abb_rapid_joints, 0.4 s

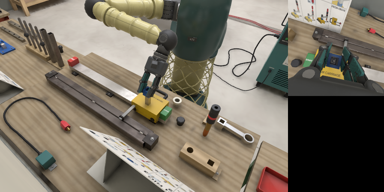R joints 106 37 83 110 66 88 90, 808 -102 1026, 57 -17 -80, -29 -96 0, 35. Torso joints 555. Base. Camera 1385 93 1611, -66 -24 -71, -35 94 1
MoveAbsJ [105.9,37.0,83.0,109.6,66.3,87.8,89.7], vmax, fine, tool0;
g_MoveTo 34.8;
Set_torso [555.4];
Set_base [0.0,0.0,0.0];

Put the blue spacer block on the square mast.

MoveAbsJ [103.7,37.3,82.3,110.2,64.0,86.8,90.9], vmax, fine, tool0;
g_MoveTo 24.4;
